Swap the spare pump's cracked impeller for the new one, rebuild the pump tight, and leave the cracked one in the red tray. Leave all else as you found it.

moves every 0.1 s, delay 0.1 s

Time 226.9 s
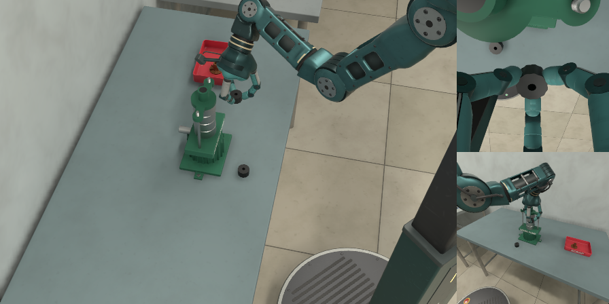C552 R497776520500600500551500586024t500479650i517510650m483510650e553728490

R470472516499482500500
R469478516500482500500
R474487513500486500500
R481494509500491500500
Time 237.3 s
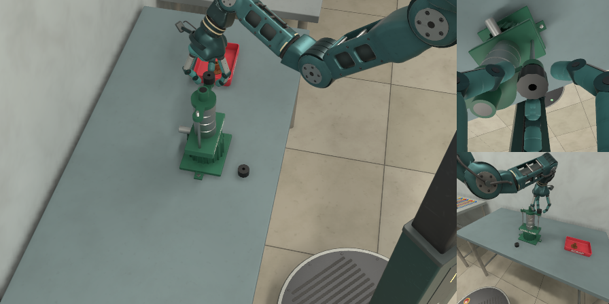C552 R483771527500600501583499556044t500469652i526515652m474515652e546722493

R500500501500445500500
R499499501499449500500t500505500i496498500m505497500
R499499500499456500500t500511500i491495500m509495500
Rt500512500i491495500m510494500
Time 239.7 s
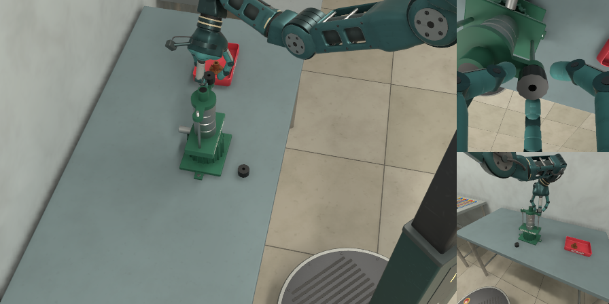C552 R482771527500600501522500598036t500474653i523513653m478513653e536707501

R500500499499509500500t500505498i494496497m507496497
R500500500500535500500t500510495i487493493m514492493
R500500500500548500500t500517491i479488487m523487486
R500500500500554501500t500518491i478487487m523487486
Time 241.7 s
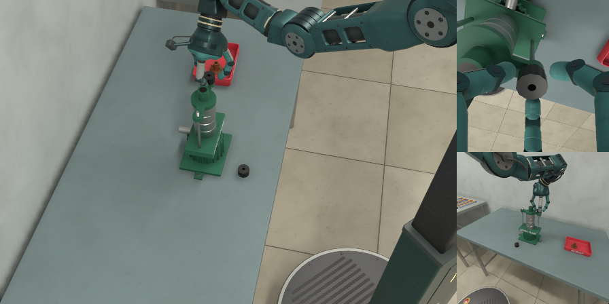C552 R482771528500600500529500596039t500472652i524514652m476514653e538711500

R500500499500509500500t500502500i496498499m504498499
R501500500500535500500t500507496i491495495m511494494
R501501500500549500500t500514493i482490489m520489488
R501501500500554501500t500518491i478487487m523487486
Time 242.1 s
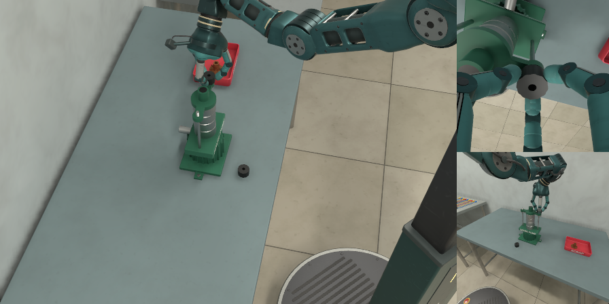C552 R482771527500600500557499582026t500478651i518510651m482511652e541715498

R500500500500556501500t500517492i479488488
R500499499500556500500m521488487
R500499499500556500500
R500500499500551500500t500508497i489494495m511493495
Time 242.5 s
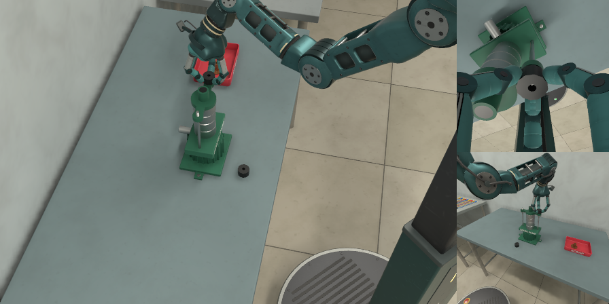C552 R483771527501600500597499523025t500478651i518510651m482510651e548724491

R500499499501544501500t500499500i499500500m500500501
Ri501500500m499500500
R500500500500491500500t500498500i501501500m499501500
R499500500500465499500i501501499m499501499
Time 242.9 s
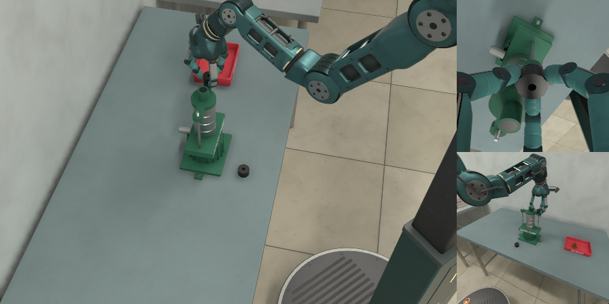C552 R483771527500600501597501476029t500476652i519511652m480511652e551729484

R500500500500451499500t500498499i502501499m498501499
R500500500499446500500t500494500i506503500m494503500
R500500501499445500500t500494501i507504501
R500500501500445500500t500496501i505503501
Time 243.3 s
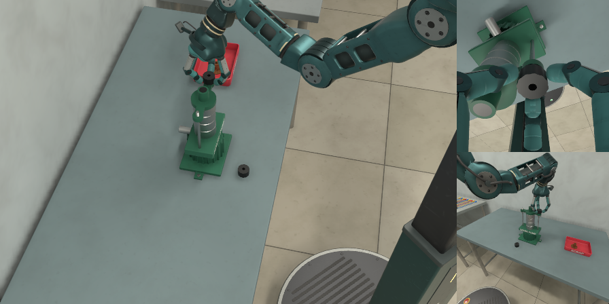C552 R483771527500600501583499556040t500471652i524514652m476514652e546722493

R499500500500444501500
R499500500499448501500t500505500i495497500m505497500
R500499500499456500500t500511500i490494500m510494500
Rt500511500i490494500
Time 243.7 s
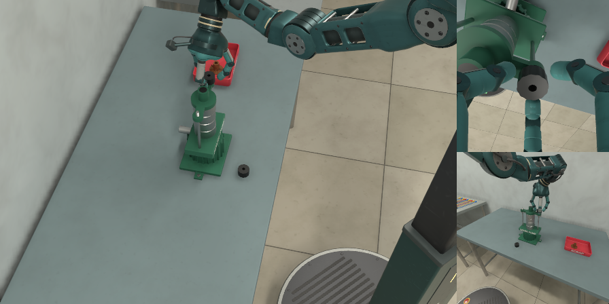C552 R482771527499600500522500598035t500474652i523513652m478513652e536707501

R500500500500509500500t500504499i494497498m505497498
R500501500501535500500t500510495i488493493m513493493
R500501500500549500500t500517491i480488487m522488486
R500500500500554500500t500518491i478488487m523487486
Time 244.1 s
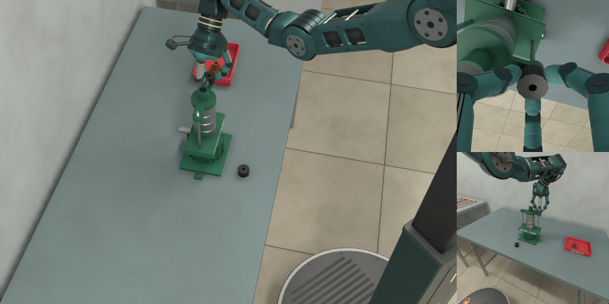C552 R482772527500600500557500582026t500479652i518511651m482511651e542715498

R500500500500556500500m522487487
R500499500500556500500
R501499500500555501500
R500499500501551501500t500509497i489494495m511493495
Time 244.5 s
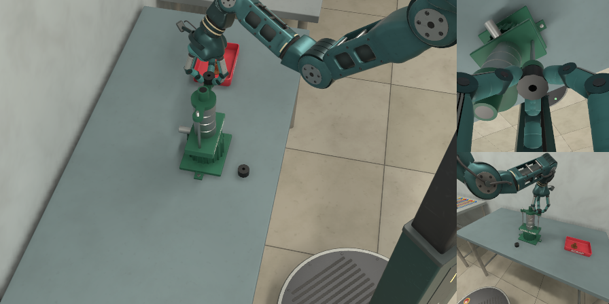C552 R482772527500600500599500513025t500479651i518510651m482510651e550727488

R500499500501545500500t500501500i499500500m500500501
R500499500500531500500t500499500i501500500m499500500
R500500500500514500500t500499499i501501499m499501499
Rt500498499i501501499m499501499
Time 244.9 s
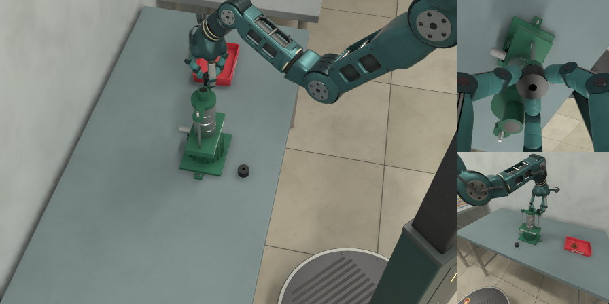C552 R482771527500600500594500467030t500477652i520511652m480512652e551729483

Rt500498499i502501499m498501499
R500500499500500500500t500494500i505503500m495503500
Rt500494501i505503501m494503501
Ri505503501
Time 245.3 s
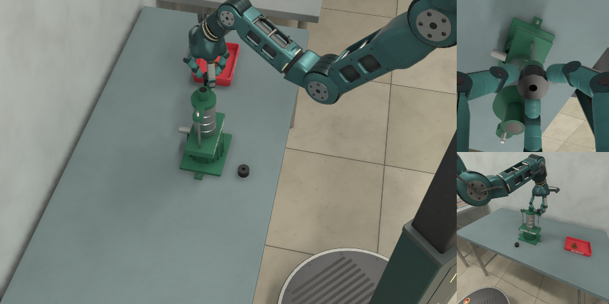C552 R482771527500600501594500466037t500473651i523513651m477513651e551729483

Rm498501501
R500500500500497500500t500497500i503502500m498501500
R501500500500484500500i502501501
R501500501500469500500t500498500
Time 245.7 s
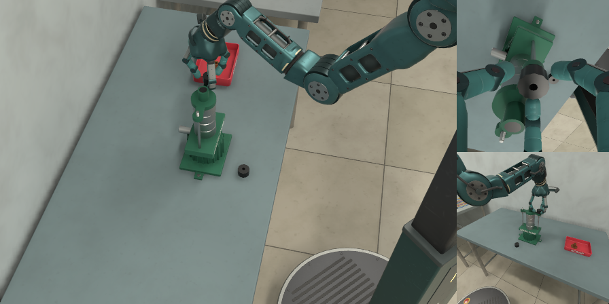C552 R482771527500600501597500476046t500468652i527516652m473516652e551729484

R500500501500456500500
R500500501499449499500
R500499501499445500500
R499499501500444500500
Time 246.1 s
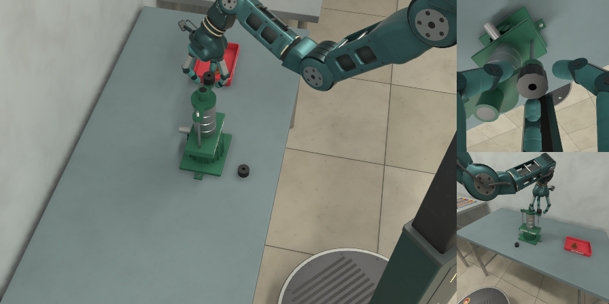C552 R483771527500600500588499547048t500468652i528516653m472516652e547723492

R499500501500445500500
R500500501500446500500t500502500i497498500m502499500
R500499500499452501500t500508500i492496500m507496500
R499499499499464500500t500511500i489494499m510494500
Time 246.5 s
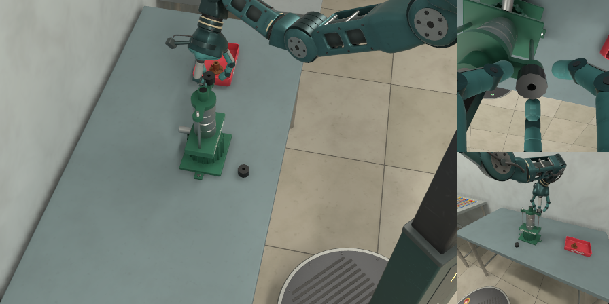C552 R482771527500600500529500596043t500470652i525515653m474515652e537709501

R500500499500493500500t500511500i490494499m510494500
R500500500500523500500t500504500i495497500m504498500
R501501500500543500500t500504498i494496497m507496497
R501501500500553500500t500517492i479488487m522487487
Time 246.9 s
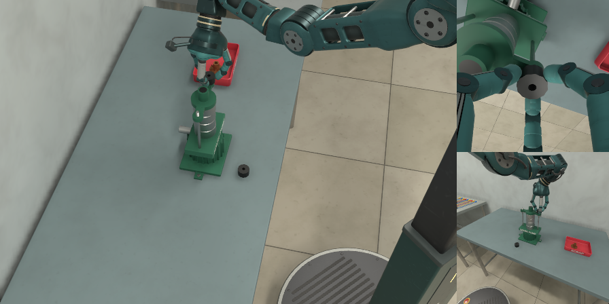C552 R482771527500600500548500588028t500477653i519511653m480511653e540713499

R501501500500556500500t500528483i467481474m534480474
R500500500500557500500t500531481i463479470m537479470
R500500499500557500500t500531481
R500499499501555501500t500523487i471483480m529483480
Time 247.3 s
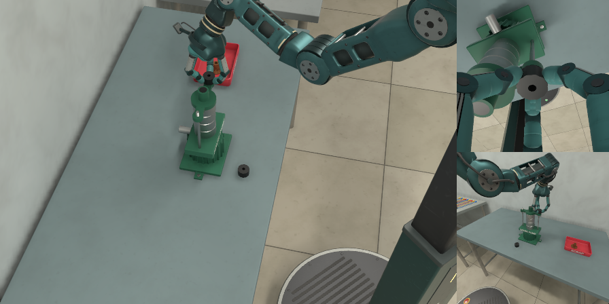C552 R482772527501600500594499533024t500479651i517510651m482510651e547723492

R500499499501548501500t500508497i489494495m511494495
R500499500501536501500t500499500i501500500m499500500
R500499500501507500500t500499500
R500500500500477500500t500498500i501501500m499501500
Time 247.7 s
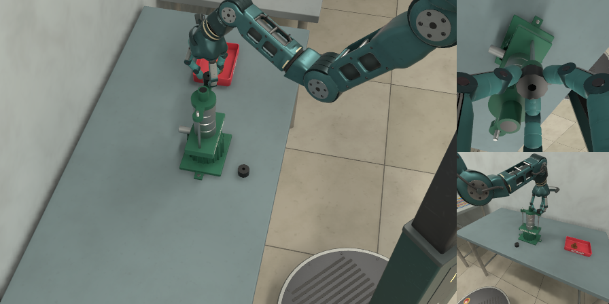C552 R483771527500600500597500477029t500477652i519511652m480511652e551729484

R500500500500457500500t500498500i501501500m499501500
R500500501500448500500t500494500i505503500m495503500
R500500501500445500500t500491500i509505500m493504500
R499500501500445500500t500493500
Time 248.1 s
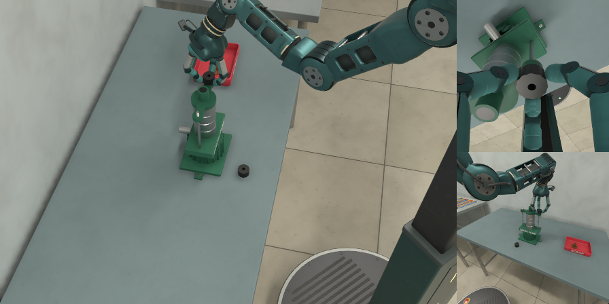C552 R483771528500600501588499547039t500471652i523513652m477514652e547723492

R499500500499445500500t500497500i505503500
R500499501499446500500t500502500i497499500m502499500
R500499501500452500500t500509500i491495500m508495500
R499500499500463500500t500511500i490494500m510494500
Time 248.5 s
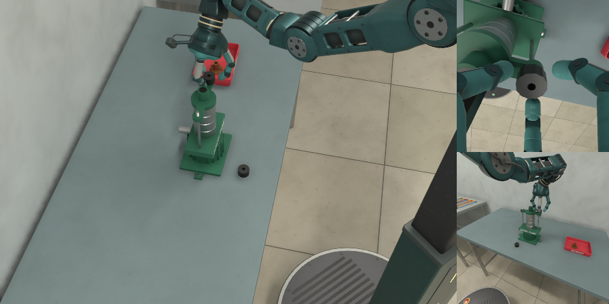C552 R482771528500600501529500596041t500471652i525514652m476514652e537709501

R500500499499493500500t500511500i491495500m509495500
R500500499500524500500t500503499i495497498m505497498
R501500500500543500500t500514493i481489489m520489488
R501500500500552500500t500525485i469482476m533481475
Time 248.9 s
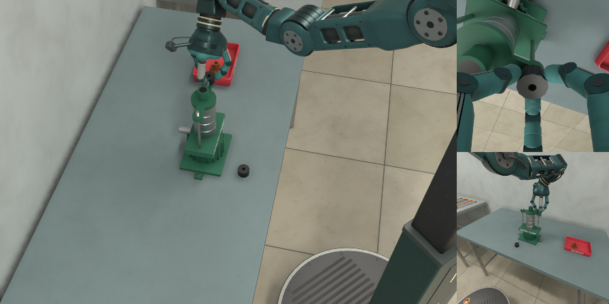C552 R482771527500600500540499592028t500477652i519511652m481511653e537709501

R500500500500556500500t500530481i464479470m537479469
R500499500501557501500i465480472m536479471
R500499500501556501500
R500499500501554501500t500522488i472484481m529483480
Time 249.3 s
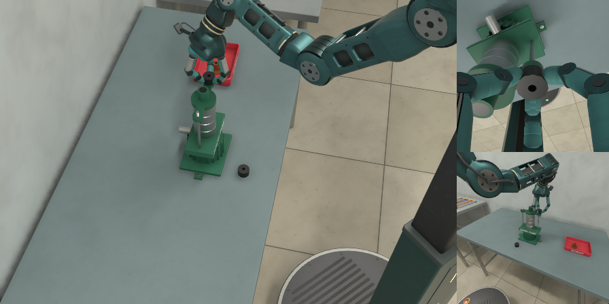C552 R483772527501600500594499533024t500479651i517510651m482510651e547723492

R500499500500548501500t500508497i490494495m511494495
R500498500500536501500t500499500i500500501m500500501
R499499500500507500500t500499500i501500500m499501500
R500499500500477500500t500499499i501501499m499501499
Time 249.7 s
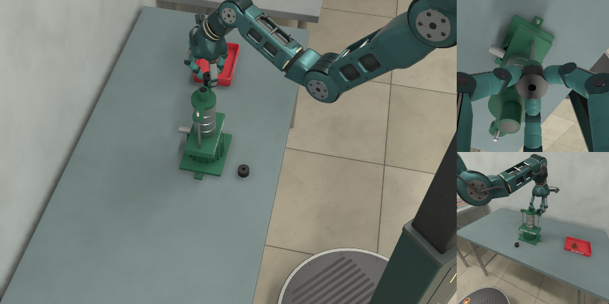C552 R482771527500600500597500477029t500477651i519511652m481511652e551729484

R500500500500457500500t500498500i501501499m499501499
R500501500500448500500t500494500i505503499m494503499
R500500500500445500500t500491501i507504501m492505501
R500500501500444500500t500493501i507504501
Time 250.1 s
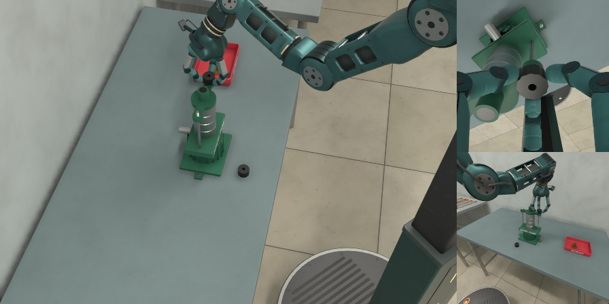C552 R483772527500600500593500537035t500473651i522513651m478513651e549725490

R500500501500444500500t500497501m496502501
R500500501500446500500t500502501i499499501m502499501
R499499500499452500500t500508500i493496500m508496500
R499499499499464500500t500512500i491495500m510494500
